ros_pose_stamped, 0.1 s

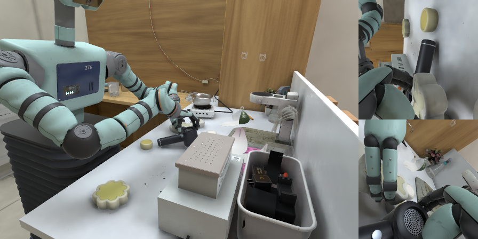R 499 175 73, 21 15 -97, 46 85 24, 58, tips 13 4 105, 18 76 105, 3 75 105. L 442 237 64, 65 -2 -76, -5 100 -7, 59, tips 12 -4 104, 18 -75 105, 3 -75 105. Camera 764 -540 395, -37 86 -34, 92 40 1
right_pose: {position: {x: 0.4993, y: 0.1749, z: 0.0726}, orientation: {x: 0.250, y: 0.959, z: 0.101, w: 0.082}}
right_gripper: {position: 0.0580}
right_thumb: {thumb_x: 0.0128, thumb_y: 0.0044, thumb_z: 0.1046}
right_index: {index_x: 0.0176, index_y: 0.0755, index_z: 0.1054}
right_middle: {middle_x: 0.0033, middle_y: 0.0746, middle_z: 0.1054}
left_pose: {position: {x: 0.4416, y: 0.2369, z: 0.0640}, orientation: {x: -0.034, y: 0.937, z: -0.024, w: 0.347}}
left_gripper: {position: 0.0587}
left_thumb: {thumb_x: 0.0123, thumb_y: -0.0038, thumb_z: 0.1044}
left_index: {index_x: 0.0181, index_y: -0.0754, index_z: 0.1054}
left_middle: {middle_x: 0.0034, middle_y: -0.0748, middle_z: 0.1052}

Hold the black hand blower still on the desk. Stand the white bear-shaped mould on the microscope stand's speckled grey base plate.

right_pose: {position: {x: 0.4994, y: 0.1750, z: 0.0725}, orientation: {x: 0.250, y: 0.959, z: 0.102, w: 0.082}}
right_gripper: {position: 0.0430}
right_thumb: {thumb_x: 0.0139, thumb_y: 0.0223, thumb_z: 0.1034}
right_index: {index_x: 0.0177, index_y: 0.0640, index_z: 0.1052}
right_middle: {middle_x: 0.0035, middle_y: 0.0698, middle_z: 0.1043}
left_pose: {position: {x: 0.4437, y: 0.2428, z: 0.0681}, orientation: {x: -0.034, y: 0.937, z: -0.025, w: 0.347}}
left_gripper: {position: 0.0440}
left_thumb: {thumb_x: 0.0133, thumb_y: -0.0213, thumb_z: 0.1032}
left_index: {index_x: 0.0176, index_y: -0.0640, index_z: 0.1052}
left_middle: {middle_x: 0.0035, middle_y: -0.0703, middle_z: 0.1043}
